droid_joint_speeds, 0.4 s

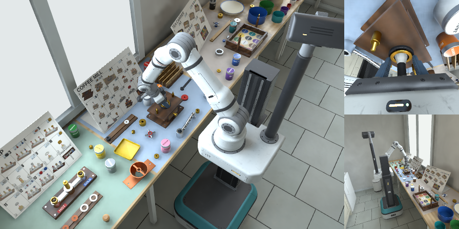R joints 84 38 115 -32 49 -29, 16 -424 97, -43 23 -87, -48 -88 0, 55. Torso joints 595. Base. Camera 895 287 1410, -50 -37 -78, -60 80 0

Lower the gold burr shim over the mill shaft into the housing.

[0.00, 0.00, 0.00, 0.00, 0.00, 0.00, 0.36, 0.000, 0.000, 0.000, 0.000]
